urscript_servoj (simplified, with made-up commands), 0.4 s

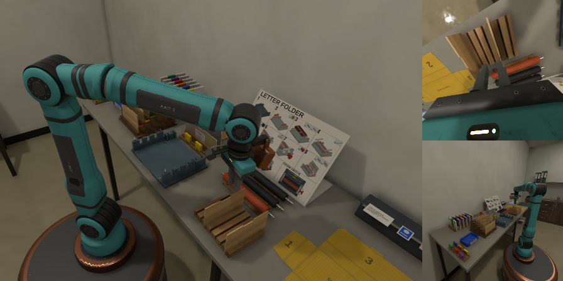R joints 58 -7 105 1 83 -42, 340 -437 184, 1 1 -100, 27 96 1, 20. Camera -162 -809 802, 58 56 -59, 72 -69 6
servoj([1.0067, -0.1304, 1.8310, 0.0103, 1.4427, -0.7339])
rq_move(209)

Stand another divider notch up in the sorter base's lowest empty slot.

servoj([1.1122, -0.0196, 1.7840, 0.0036, 1.3738, -0.9628])
